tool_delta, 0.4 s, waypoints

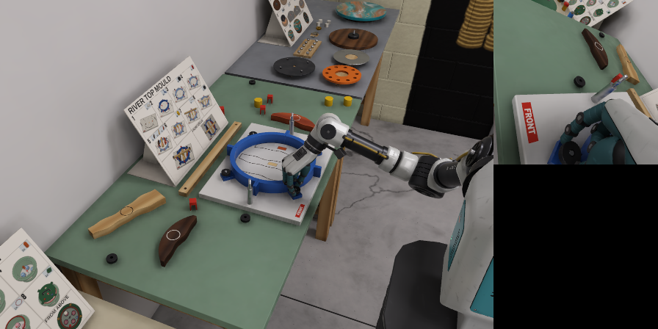R 145 920 1057, 0 100 0, -92 0 -38, 3, tips 1 34 125, 30 60 126, 7 45 70, -10 42 61, -21 41 56. Base. Camera 970, 0 61 79, 100 1 0

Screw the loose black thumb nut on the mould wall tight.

R500500500500500500497t513507498i492491496m500500499r500500500l500500500 B500500500
